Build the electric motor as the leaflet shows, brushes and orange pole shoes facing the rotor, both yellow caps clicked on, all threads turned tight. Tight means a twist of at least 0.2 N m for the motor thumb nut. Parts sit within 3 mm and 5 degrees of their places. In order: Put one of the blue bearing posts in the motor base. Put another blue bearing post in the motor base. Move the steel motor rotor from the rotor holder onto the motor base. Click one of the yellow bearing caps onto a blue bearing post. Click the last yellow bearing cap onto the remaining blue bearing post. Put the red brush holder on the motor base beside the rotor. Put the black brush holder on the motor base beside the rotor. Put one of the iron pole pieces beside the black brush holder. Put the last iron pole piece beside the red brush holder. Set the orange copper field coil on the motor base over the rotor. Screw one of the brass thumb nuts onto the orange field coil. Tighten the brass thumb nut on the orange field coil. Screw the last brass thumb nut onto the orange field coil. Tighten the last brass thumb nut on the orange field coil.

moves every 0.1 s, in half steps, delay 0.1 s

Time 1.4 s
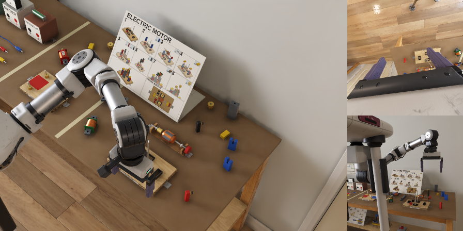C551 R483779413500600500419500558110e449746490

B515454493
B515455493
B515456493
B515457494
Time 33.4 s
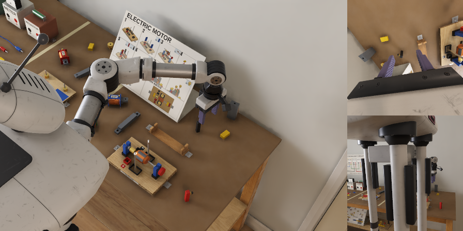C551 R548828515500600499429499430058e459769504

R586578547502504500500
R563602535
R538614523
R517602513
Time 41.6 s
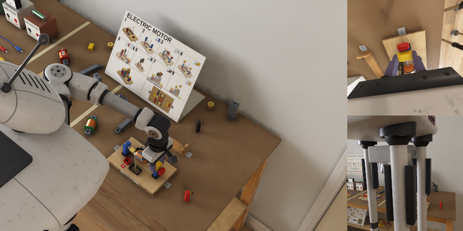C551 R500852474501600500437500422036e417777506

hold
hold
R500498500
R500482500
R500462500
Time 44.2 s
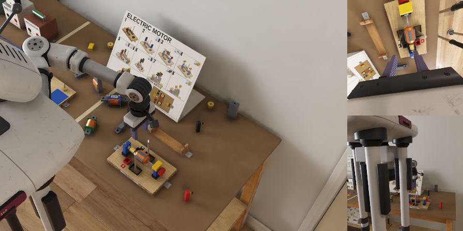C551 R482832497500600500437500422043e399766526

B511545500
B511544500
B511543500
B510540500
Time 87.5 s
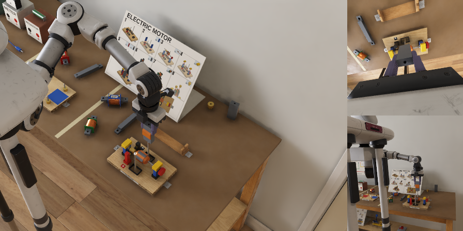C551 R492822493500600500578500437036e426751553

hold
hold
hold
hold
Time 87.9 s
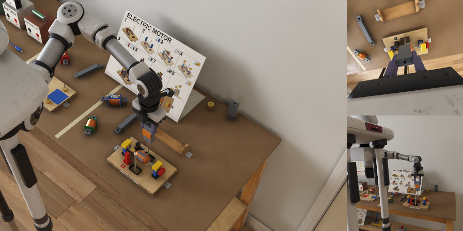C551 R492822493500600500578500437036e426751553

R504498500
R508498501
R498498500
R484498499
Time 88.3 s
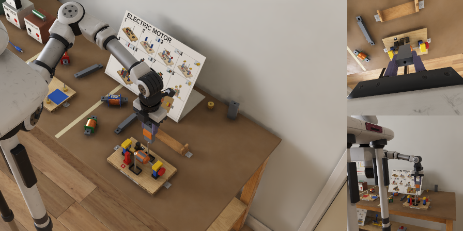C551 R493822493500600500578500437036e426751553

R488498499
R502498500
hold
hold
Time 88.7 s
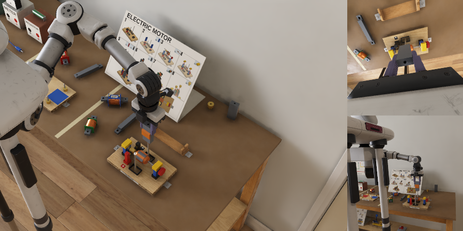C551 R491822493500600500578500437036e425751553

R500498500
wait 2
R500502500
R500506500
R500508500
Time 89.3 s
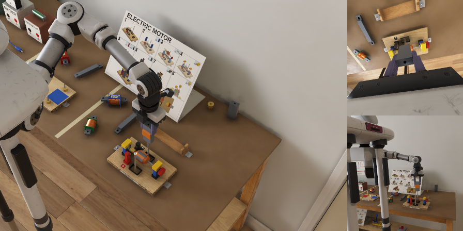C551 R491823493500600500578500437036e426751553

R500508500
R500508500
R500506500
R500502500
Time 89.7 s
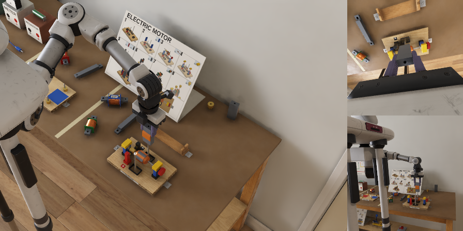C551 R491825493500600500578500437036e426752553

hold
hold
R501502494
R501500490
R500500502
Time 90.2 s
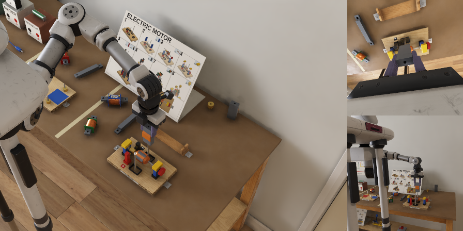C551 R491826493500600500578500437036e426752553

R499496514
R499498510
R500498500
hold
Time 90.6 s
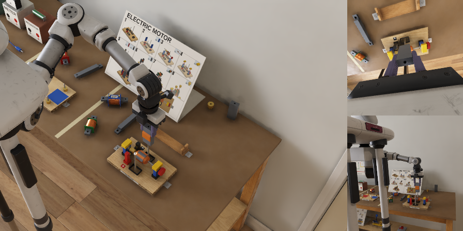C551 R491826494500600498578499437036e425753554

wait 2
R500496500
hold
R500508500
R500530500
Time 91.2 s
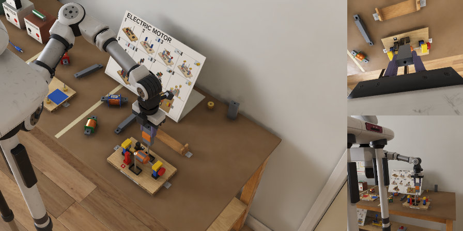C551 R491826493500600500578500437036e426752554

R500552500
R502564502
R500566502
R500566502
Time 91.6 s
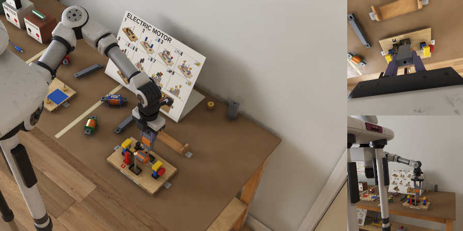C551 R491836493500600500578500437036e428757554

R500556502
R502542502
R502526502
R502520502
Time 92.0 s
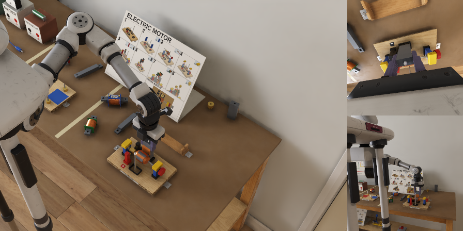C551 R491848493500600500578500437036e431762554

R500512502
hold
R502498502
hold
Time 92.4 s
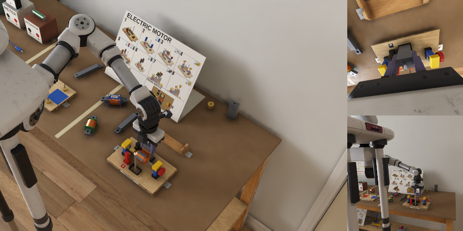C551 R491851493500600500578500437036e432764554

hold
R500498500
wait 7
R500500500500500500510
R500500500500500500507
hold
hold
hold
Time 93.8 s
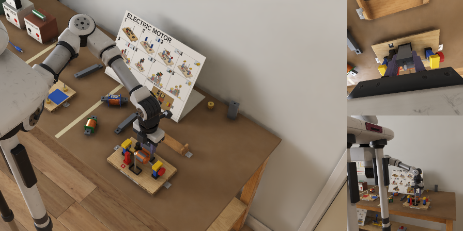C551 R491851493500600500578500437036e432764554

hold
R500494500
R500472500
R502444502
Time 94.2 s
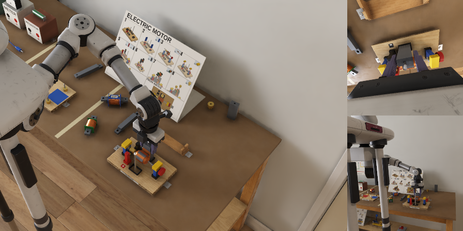C551 R491850493500600500578500437043e432764554

R504412502
R513398507502498498515
R548418526509496493500
R588452547517494491500
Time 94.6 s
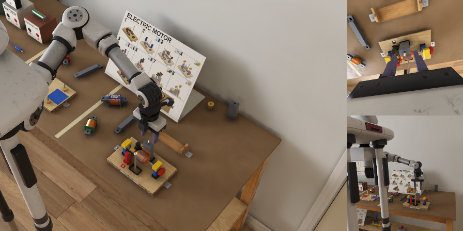C551 R493833494501600501578500438043e428756554

R613480559523494488500
R620494564525492486500
R622498564525492484500
R622498566525492482500
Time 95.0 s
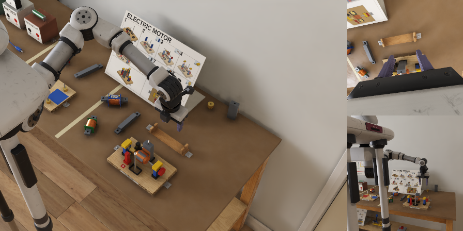C551 R512829505508599515581502441058e437751548

R622498566525492482500
R622498566525494482500
R622498564524494480500
R622498564524494480500
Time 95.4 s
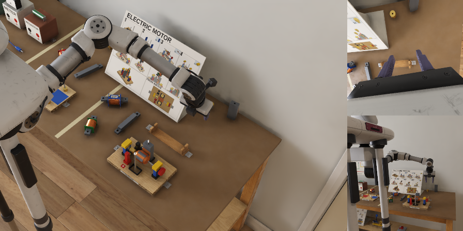C551 R537828519517593531584503446058e449753540

R622498564524494480500
R616506564523494482500
R596534566517496487500
R572558564511498491500
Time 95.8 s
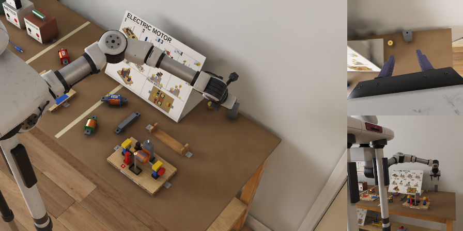C551 R563828533526584548587501451058e461759530

R544562550
R525548534504500496500
R509526517
hold
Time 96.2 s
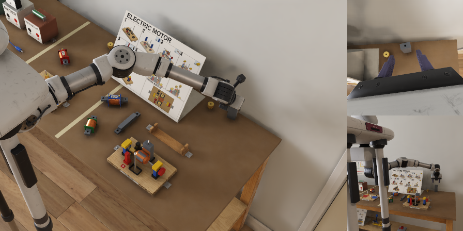C551 R571839543528581551587500451058e467770524

hold
R500502500
R502506502
R507520509
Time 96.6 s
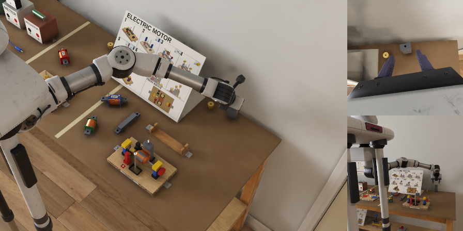C551 R571840543529581551587500451058e467771524

R511534515
R514540521
R516538523
R514538523500500500500
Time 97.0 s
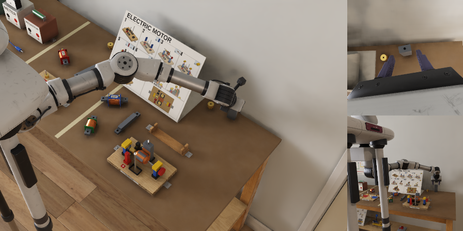C551 R573846546529581551587500451058e469776522

R514536521
R512532519
R511528517
hold
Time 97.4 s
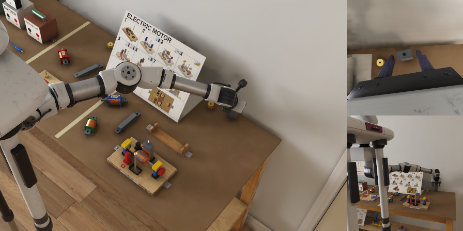C551 R576853551529581551587500451058e472783517

R502506504
R500500502500500500460
R500500502500500500460
R500500500500500500460
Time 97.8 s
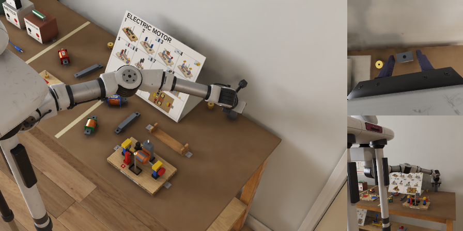C551 R577855552529581551587500451058e472785516

hold
R500500500500500500460
R500500500500500500464
hold
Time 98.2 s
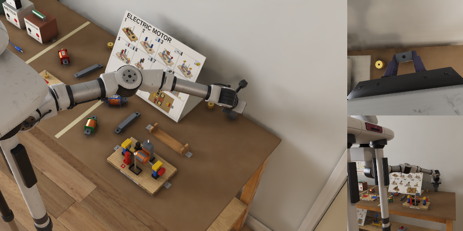C551 R577855551529581551587500451036e473785516

R497492494
R493480487
R491468483
R489462483
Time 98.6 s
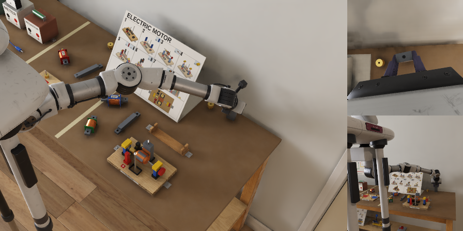C551 R576854550529581551587500451036e472784517

R491470485
hold
hold
hold
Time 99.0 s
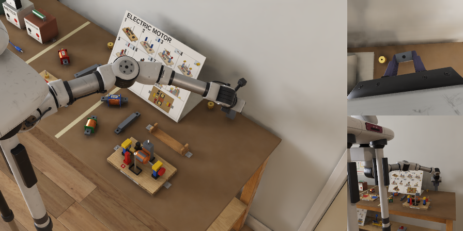C551 R574849548529581551587500451036e470779520

R498494498
R493482489
R486470477
R471464460
R458470451
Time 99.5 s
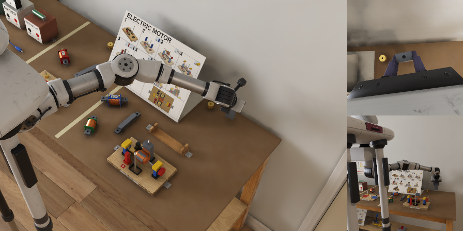C551 R573846545529581551587500451036e469776522

R458480455
R469492467
R482498481
hold
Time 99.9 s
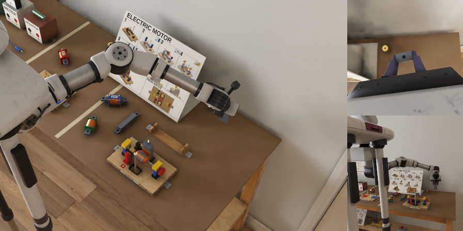C551 R566842537529581551587500451036e465769527

hold
hold
B499500500
B491500500
B475499500
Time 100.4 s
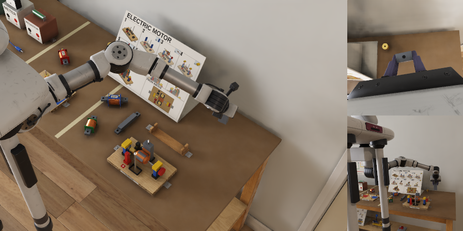C551 R565843536529581551587500451036e465769527

B459498501
B449497501
B448497501
B456498500
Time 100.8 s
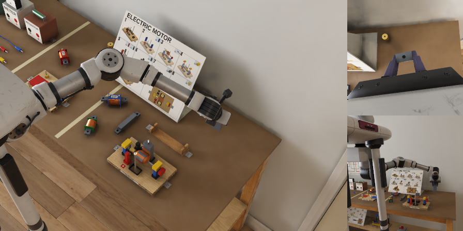C551 R557842525529581551587500451036e456769516

B471499500
hold
hold
hold
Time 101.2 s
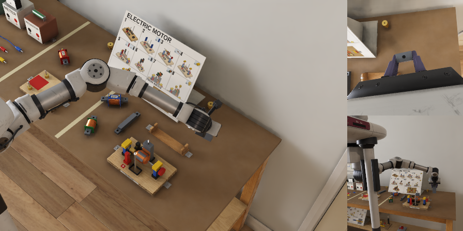C551 R548842514529581551587500451036e448769506

hold
hold
hold
hold
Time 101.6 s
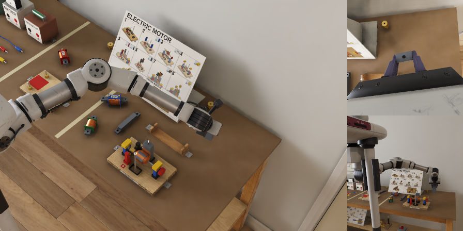C551 R549842515529581551587500451036e449769506

hold
hold
R493472491
R486444479
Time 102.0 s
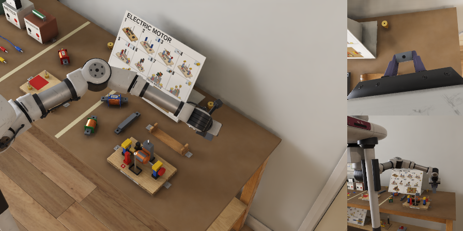C551 R549843515529581551587500451036e449769506

R471412466
R454400454500502500500
R431404446500504500500
R413420443500506500500e447438535
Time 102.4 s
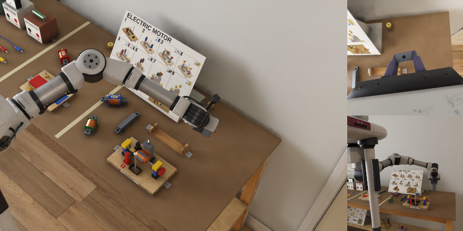C551 R544828509529581551587500451036e445759509

R395442443500506500500e440470549
R385458444500508500500e440494555
R379476446500508500500e442504553
R377486448500508500500e446514549
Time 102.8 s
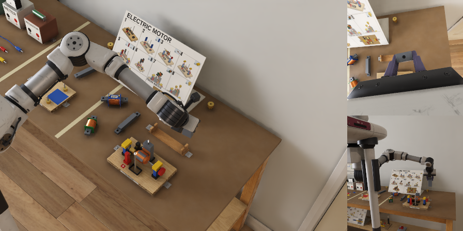C551 R524815497532581549585500447036e433751518

R375496448500508502500
R375500448500508500500
R375504450500508500500
R382508456500508500500
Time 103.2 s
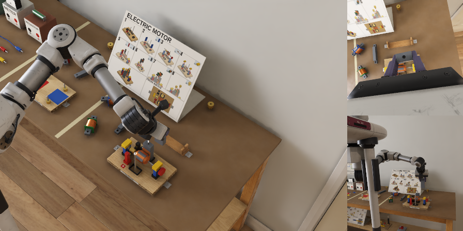C551 R499814486535581547581499441036e422751526

R411514471500508502500
R445520487
R475516494
R492506497500500500500
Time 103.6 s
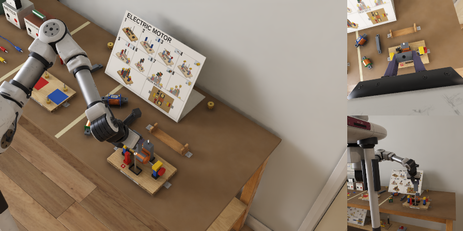C551 R482816480537581546578500437036e416750529

hold
hold
R500500500
R500504502
R500508502
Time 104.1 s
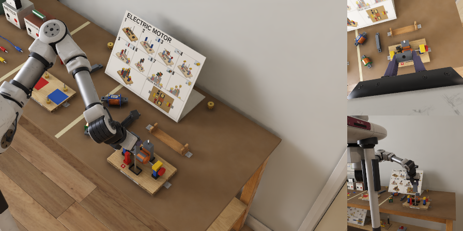C551 R480818479537581546578500437036e416751529

R500508502
R500508502
R500508500
R498508500
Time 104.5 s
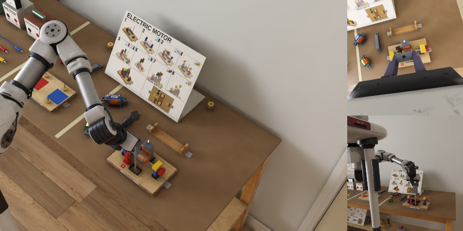C551 R480820480537581546578500437036e416752529

R498506498
R500506500
R500508500
R500512500
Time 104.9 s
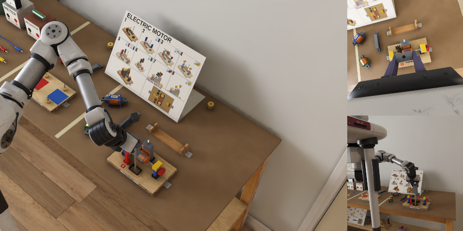C551 R480822480537581546578500437036e416752529

R500498500
hold
hold
hold
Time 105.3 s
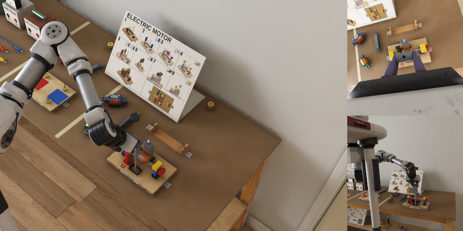C551 R480822480537581546578500437036e416752529

hold
hold
R506498499
R508498501
R498498500
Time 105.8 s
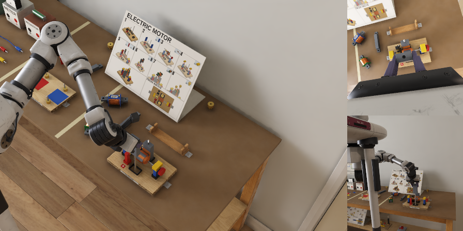C551 R481822480537581546578500437036e416752529

R486498497
R490498499
R500500498
R506500499
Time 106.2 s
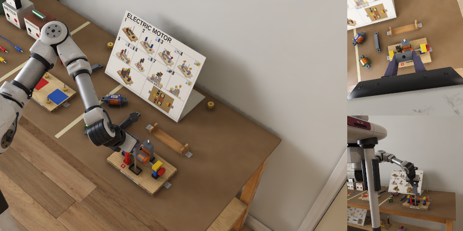C551 R480822480537581546578500437036e416752530

R504500500
hold
hold
R500490500
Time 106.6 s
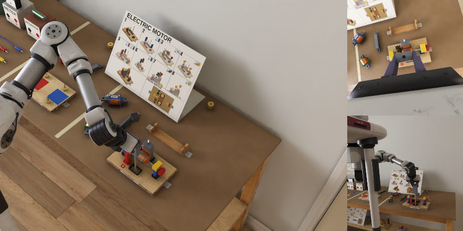C551 R480822480537581546578500437036e416752529

R500482500
hold
R500492500
R500496500
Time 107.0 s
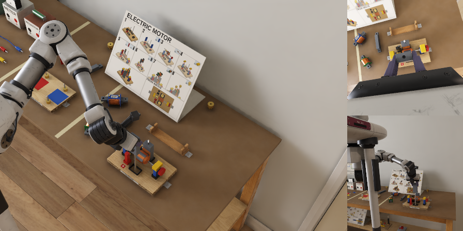C551 R480820480537581546578500437036e416752529

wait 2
R500498500
R500502500
R500506500
R498506498
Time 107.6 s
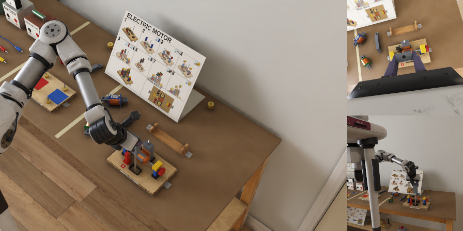C551 R481820480537581546578500437036e416752529

R498506498
R498508500
R500508500
R500508500
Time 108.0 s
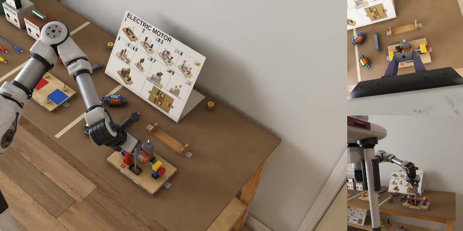C551 R480822480537581546578500437036e416753529

R500508498
R498506498
R498508498
R498506498
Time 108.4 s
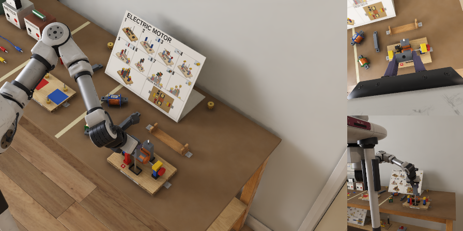C551 R480824480537581546578500437036e417754529

R500504498
hold
hold
R506500499
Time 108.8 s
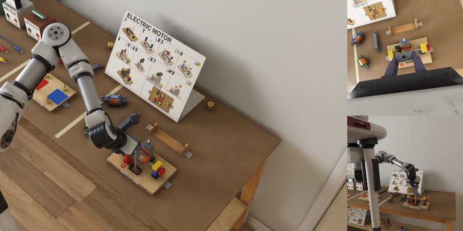C551 R480825480537580546578500437036e417754529

R508500499
R498500500
R488498497
R490496499
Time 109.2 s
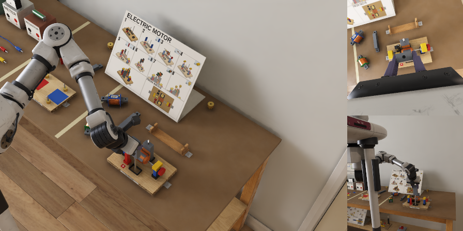C551 R480825480537581546578500437036e418754529

R500498498
hold
hold
hold
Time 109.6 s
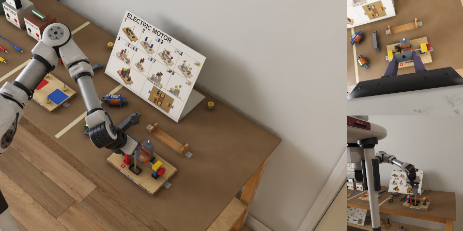C551 R480825480537581546578500437036e417754530

R500518498
R500542498
R500562500
R498568500
